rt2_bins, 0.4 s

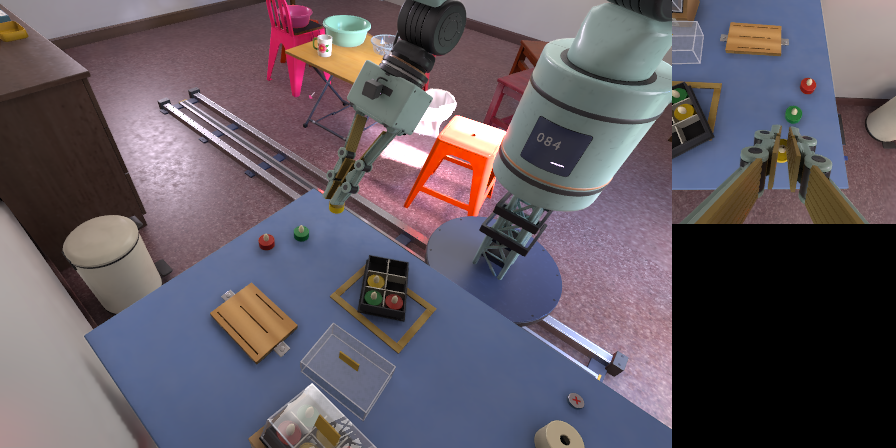R 633 -255 95, 54 -7 -84, -12 -99 1, 9. Camera 1066 103 588, -54 -44 -72, -68 73 6

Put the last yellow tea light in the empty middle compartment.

0 146 198 134 128 128 131 242
